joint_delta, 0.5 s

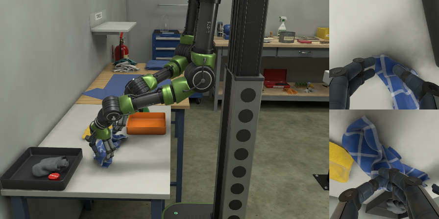R joints -48 2 77 -49 -74 -60, 451 44 87, 33 19 -93, -60 80 -5, 0, tips 0 -3 144, 12 -1 146, -12 3 147. L joints 6 -3 80 32 -47 127, 477 221 48, -1 0 -100, 86 -51 -1, 29, tips 0 24 145, 12 -22 147, -12 -23 147. Torso joints 824. Base. Camera 221 1305 686, 0 -93 -37, -100 -1 1

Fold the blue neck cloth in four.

Rt500518489i500485491m500481490 L470497481355602759501t500500500i500500500m500499500 B500500500
